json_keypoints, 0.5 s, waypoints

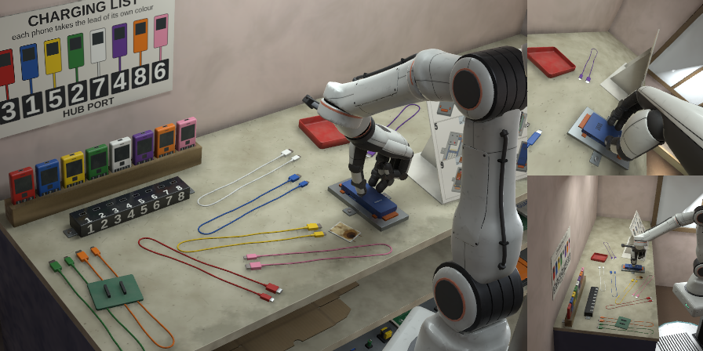R 405 -343 56, -1 -3 -100, -36 -93 3, 22, tips 22 46 176, 34 89 178, 9 89 177, -14 57 93, -30 55 84. Camera -144 1156 1139, 39 -72 -57, -85 -52 8
{"arm": {"points": [406.2, -339.7, 175.5, 412.3, -323.3, 54.9, 397.3, -362.5, 56.2], "thumb": [21.6, 45.8, 176.1], "index": [33.6, 89.2, 177.9], "middle": [8.8, 89.0, 177.4], "ring": [-14.3, 57.0, 93.1], "little": [-30.2, 55.3, 84.4]}}

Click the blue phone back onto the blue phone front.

{"arm": {"points": [406.7, -339.9, 173.0, 413.2, -322.4, 52.4, 397.3, -363.8, 53.7], "thumb": [21.7, 43.4, 176.9], "index": [33.6, 89.4, 178.7], "middle": [8.8, 89.0, 178.3], "ring": [-14.1, 57.1, 93.9], "little": [-29.5, 55.9, 84.8]}}
